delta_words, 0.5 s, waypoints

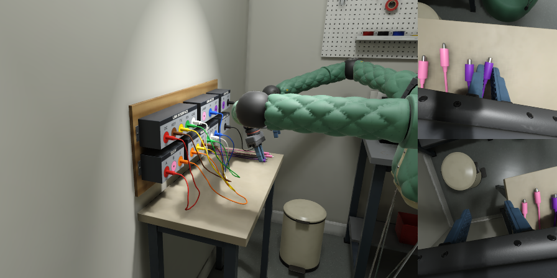R 357 449 1515, 21 97 -9, -36 -1 -93, 60. L 255 525 1352, 32 93 -19, -51 0 -86, 14. Base. Camera 1321, 0 30 95, 100 -1 0

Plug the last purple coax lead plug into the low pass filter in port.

R down 13 near 1 L left 3 up 24 near 8 tipaway 0 close 14 B500500500
